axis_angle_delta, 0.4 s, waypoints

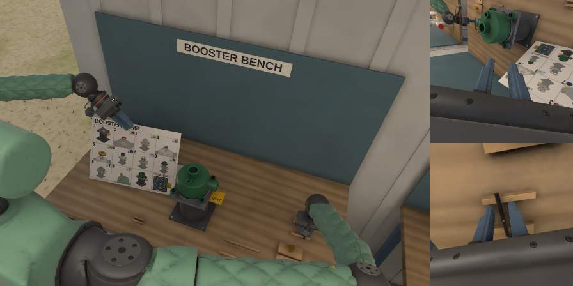R 687 -660 762, 4 0 -100, -8 100 0, 24. L 635 90 1154, 1 -73 -69, 6 69 -72, 24. Base. Camera -151 -510 1997, 68 22 -70, 34 -94 4

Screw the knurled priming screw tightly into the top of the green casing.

right position: -1.9 0.7 3.2; rotation: -0.04 0.01 1.00 30.7; gripper: 4.6
left position: 0.0 0.0 0.0; rotation: 0.97 0.04 0.26 0.3
base: 0.0 0.0 0.0
